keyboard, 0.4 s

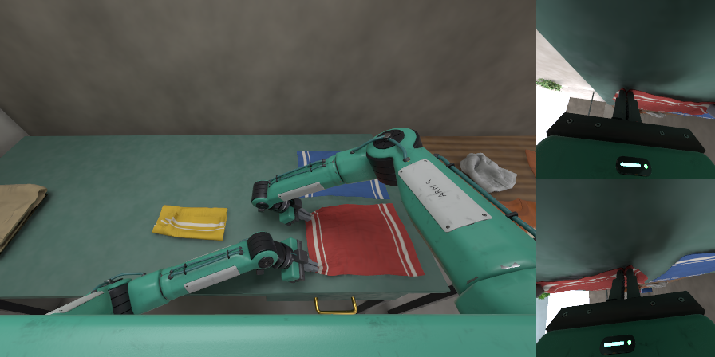R 141 687 396, 75 66 1, 0 -1 100, 6. L 141 687 218, 75 66 0, 1 -1 100, 2. Base. Head 0 50. Camera 1504, 0 77 64, 100 0 0

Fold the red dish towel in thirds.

R> s3 x5 L> w3
